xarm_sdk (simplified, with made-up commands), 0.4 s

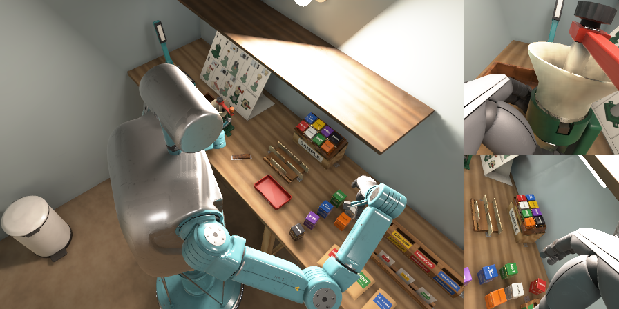R 539 -200 1135, 1 0 -100, 51 86 0, 96, tips 15 -11 123, 24 104 125, 6 105 126. L 315 512 854, 65 49 -58, 60 -80 0, 55, tips 15 -10 124, 24 -80 125, 6 -80 125. Base. Camera 6 -540 2069, 20 56 -81, 94 -34 -1
right.set_servo_cartesian([538.6, -200.3, 1134.9, 179.7, 0.6, 149.1])
right.set_gripper_position(850)
right.move_thumb(15.2, -10.6, 123.5)
right.move_index(23.8, 104.0, 124.8)
right.move_middle(6.0, 104.8, 125.5)
left.set_servo_cartesian([314.7, 511.9, 854.0, -180.0, -54.4, 37.2])
left.set_gripper_position(490)
left.move_thumb(15.0, -10.0, 124.4)
left.move_index(23.8, -80.4, 125.2)
left.move_middle(5.7, -80.2, 125.4)
base.move(0.0, 0.0, 0.0)

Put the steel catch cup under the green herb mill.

right.move_thumb(15.8, -10.9, 124.0)
right.move_index(24.0, 105.0, 125.3)
right.move_middle(6.0, 104.7, 125.6)
left.set_servo_cartesian([287.2, 489.2, 857.8, -180.0, -54.4, 38.1])
left.set_gripper_position(588)
left.move_thumb(15.0, -5.9, 124.5)
left.move_index(23.8, -86.7, 125.1)
left.move_middle(6.8, -87.0, 125.4)
